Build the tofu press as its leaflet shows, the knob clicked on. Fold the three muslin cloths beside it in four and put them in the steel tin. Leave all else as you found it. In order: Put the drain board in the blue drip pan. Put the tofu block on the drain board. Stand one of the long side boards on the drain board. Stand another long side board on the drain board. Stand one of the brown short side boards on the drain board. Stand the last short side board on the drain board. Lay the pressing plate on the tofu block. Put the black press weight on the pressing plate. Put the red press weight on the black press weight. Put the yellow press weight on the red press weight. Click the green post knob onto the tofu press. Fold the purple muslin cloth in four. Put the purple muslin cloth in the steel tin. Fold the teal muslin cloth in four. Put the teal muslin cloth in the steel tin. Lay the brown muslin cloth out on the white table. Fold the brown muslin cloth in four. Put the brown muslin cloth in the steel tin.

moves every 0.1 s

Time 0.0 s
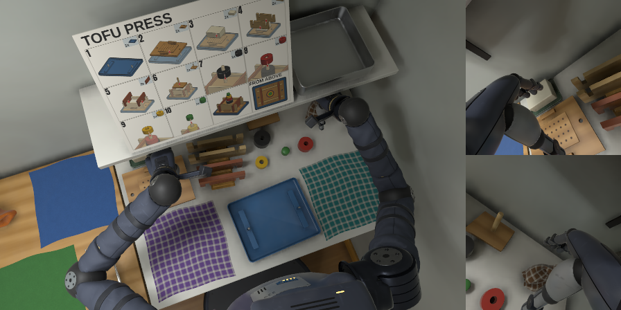C573 R565751362500600500466500594096t515488623i521606624m504606625r487607622l472604602e619751294 L459749313500600500534500406096t515512623i521394624m504394625r487393622l472396602e414732238

hold
Lt500501499i500498499
Lt500508497i500491496m500495498r500498499
Lt499515492i500484491m500490494r500492495l499495497
Lt501520487i500478485m500481487r500485490l499489492
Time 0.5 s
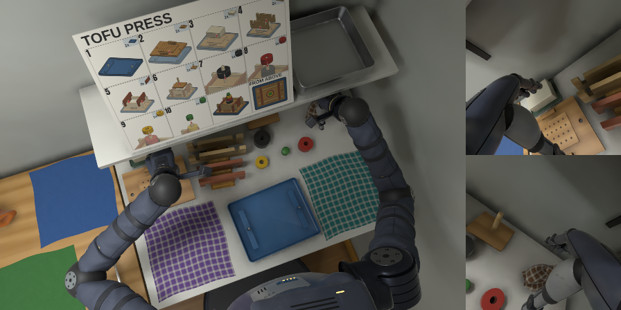C573 R565751362500600500466500594096t515488623i521606624m504606625r487607622l472604602e619751294 L459749313500600500534500406096t515519620i521389622m504389623r487391620l472395602e414732238

Lt502517486m500481486r500483488l498482484
Lt500510490i500490489l499487487
Li500495494m500493494r500492494
Lt499501498r500494495l499496495
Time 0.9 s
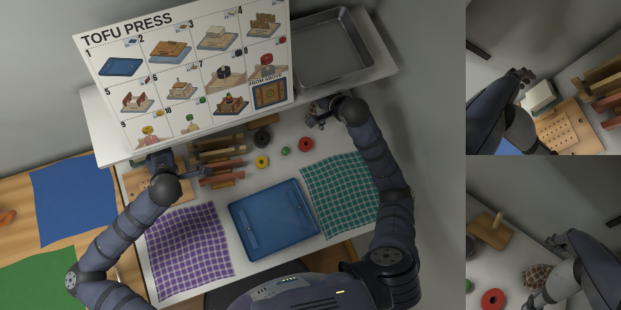C573 R565751362500600500466500594096t515488623i521606624m504606625r487607622l472604602e619751294 L459749313500600500534500406096t516536607i521372609m504371610r487374609l470379589e414732238

Lm500499499l499497496
L498502499
L494506498l499497496
L488512497
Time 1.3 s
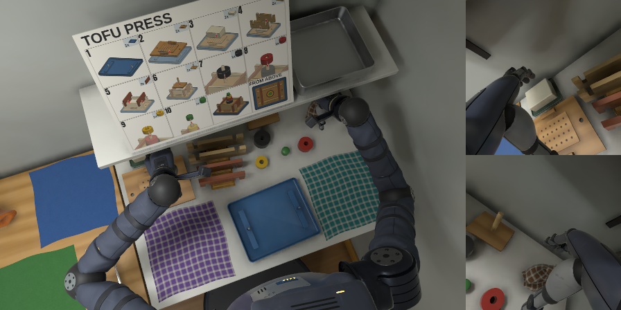C573 R565751362500600500466500594096t515488623i521606624m504606625r487607622l472604602e619751294 L458750313500600500534500406096t515536606i521370607m504370608r487369605l470379588e413732236

L483518497
L477524496
L474528494
L474531494
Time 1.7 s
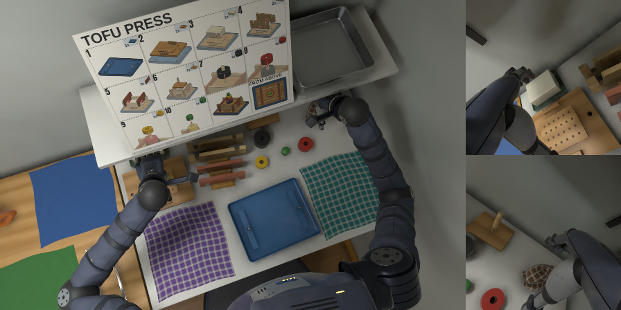C573 R565751362500600500466500594096t515488623i521606624m504606625r487607622l472604602e619751294 L449760311500600500534500406096t515536606i521370607m504370608r487369605l470378586e409734226

L476532494
L482531496
L492529498
L498524499
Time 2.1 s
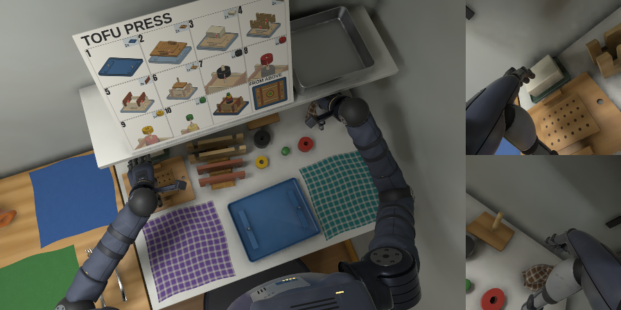C573 R564751362500600500466500594096t515488623i521606624m504606625r487607622l472604602e619751294 L441773310500600500534500406096t515536606i521370607m504370608r487369605l470377586e408736217

L500516500
L500509500
hold
hold
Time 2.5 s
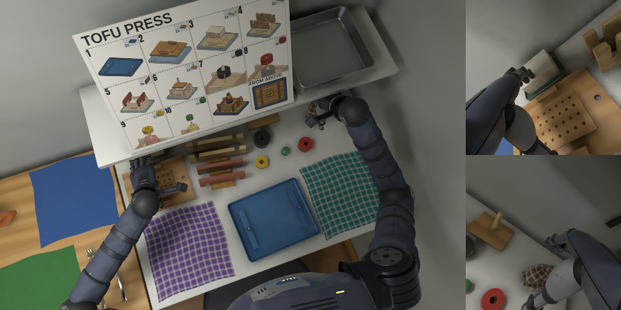C573 R565751362500600500466500594096t515488623i521606624m504606625r487607622l472604602e619751294 L441778309500600500534500406096t515536606i521370607m504370608r487369605l470377586e409737216

L500500500
L500503500
L500507500
L500511500
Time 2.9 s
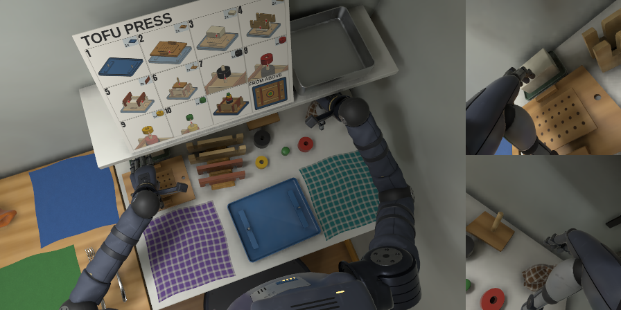C573 R565751362500600500466500594096t515488623i521606624m504606625r487607622l472604602e619751294 L441780310500600500534500406096t515536606i521370607m504370608r487369605l470377586e409738216

L500514500
L500517500
L500519500e502503498
L500518500
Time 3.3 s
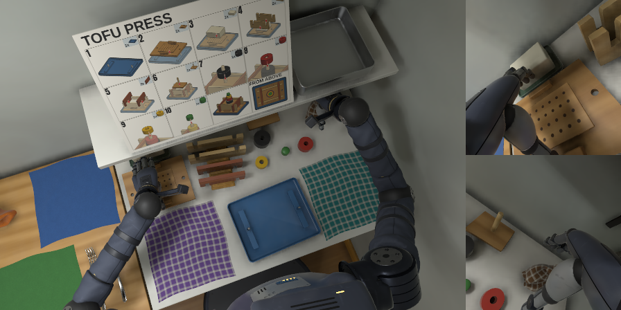C573 R565751362500600500466500594096t515488623i521606624m504606625r487607622l472604602e619750294 L441786310500600500534500406096t515536606i521370607m504370608r487369605l470377586e410740215

L500514500
L501510499
L500506500
L499503500
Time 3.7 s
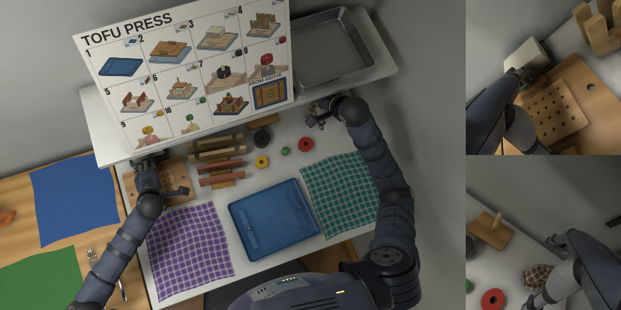C573 R565751362500600500466500594096t515488623i521606624m504606625r487607622l472604602e619750294 L441791310500600500534500406096t515536606i521370607m504370608r487369605l470377586e411741215

hold
L500501500
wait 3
Lt500493507i500508507m500509507r500508507l502505506
Lt500490509i500503503m500503502r500506505l501503503
Lt500495504i500502501m500501500
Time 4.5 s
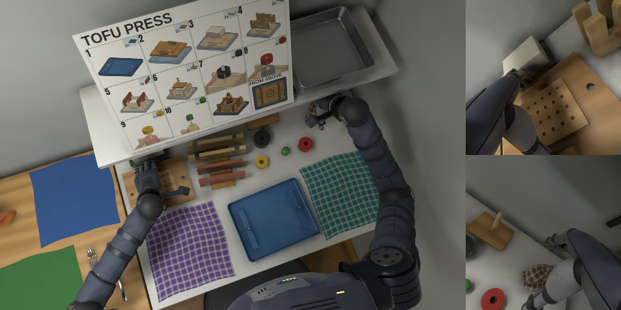C573 R565751362500600500466500594096t515488623i521606624m504606625r487607622l472604602e619750294 L441791309500600500534499406096t515535608i521375611m504375613r487375609l471381590e411741215

hold
Lm500498498
Lt500495503i500502501m500501501r500502502l500499499
hold
